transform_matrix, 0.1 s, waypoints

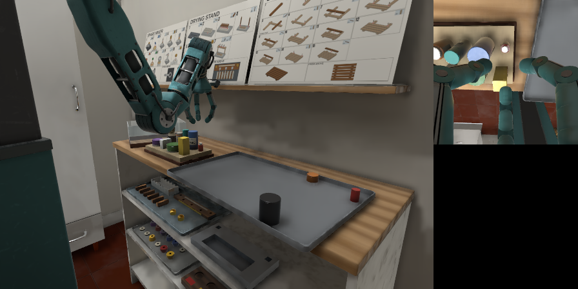R 478 34 153, 4 2 -100, -67 -74 -4, 41, tips 0 -29 152, 25 14 152, -25 14 152. Camera -217 -525 287, 79 55 -25, 57 -82 -1
matrix: 0.737 -0.675 0.036 0.478 -0.676 -0.737 0.015 0.034 0.016 -0.036 -0.999 0.153; gripper: 0.041; thumb: 0.000 -0.029 0.152; index: 0.025 0.014 0.152; middle: -0.025 0.014 0.152

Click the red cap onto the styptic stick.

matrix: 0.593 -0.805 0.034 0.462 -0.805 -0.593 0.006 -0.033 0.015 -0.030 -0.999 0.147; thumb: 0.000 -0.028 0.152
